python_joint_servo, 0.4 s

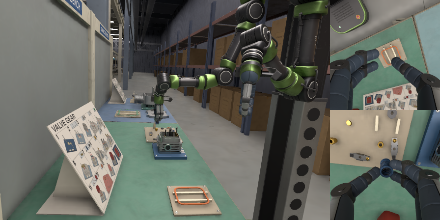R joints -4 14 75 -40 -83 -95, 563 -258 135, 1 -1 -100, -21 98 -1, 14, tips 0 -16 145, 12 16 147, -12 15 147. L joints 22 -13 136 -23 -90 -149, 359 381 320, 0 0 -100, 50 87 0, 20, tips 0 19 145, 12 -18 146, -12 -18 147. Torso joints 838. Base. Camera 698 1004 437, -14 -97 -19, -99 13 6
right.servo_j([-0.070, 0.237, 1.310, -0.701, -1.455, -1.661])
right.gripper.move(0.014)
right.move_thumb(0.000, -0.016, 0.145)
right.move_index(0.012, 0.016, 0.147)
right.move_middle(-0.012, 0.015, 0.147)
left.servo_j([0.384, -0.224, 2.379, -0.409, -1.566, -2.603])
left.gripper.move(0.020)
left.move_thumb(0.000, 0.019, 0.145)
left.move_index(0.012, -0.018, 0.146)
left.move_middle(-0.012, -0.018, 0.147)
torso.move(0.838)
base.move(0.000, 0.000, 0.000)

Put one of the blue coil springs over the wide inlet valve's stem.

right.servo_j([-0.363, 0.267, 1.365, -0.697, -1.691, -1.525])
right.gripper.move(0.001)
right.move_thumb(0.000, -0.012, 0.144)
right.move_index(0.012, 0.013, 0.146)
right.move_middle(-0.012, 0.012, 0.146)
left.servo_j([0.385, -0.224, 2.379, -0.408, -1.565, -2.603])
left.move_thumb(0.000, 0.019, 0.146)
